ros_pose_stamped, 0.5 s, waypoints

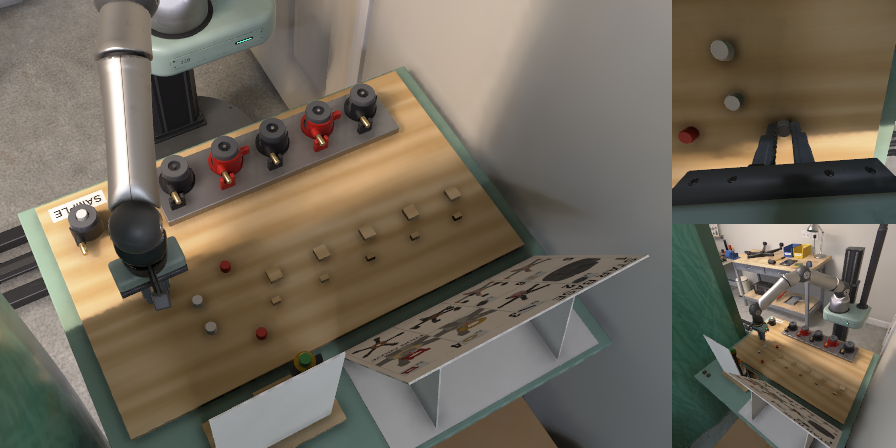R 645 -288 823, 0 0 -100, 0 -100 0, 17. Camera 1214 -358 1988, -41 30 -86, 49 87 7
pose: {position: {x: 0.6454, y: -0.2885, z: 0.8234}, orientation: {x: 1.000, y: -0.001, z: -0.001, w: 0.001}}
gripper: {position: 0.0170}

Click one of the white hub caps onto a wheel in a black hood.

pose: {position: {x: 0.6207, y: -0.2727, z: 0.8843}, orientation: {x: 1.000, y: -0.001, z: -0.001, w: 0.001}}
gripper: {position: 0.0074}
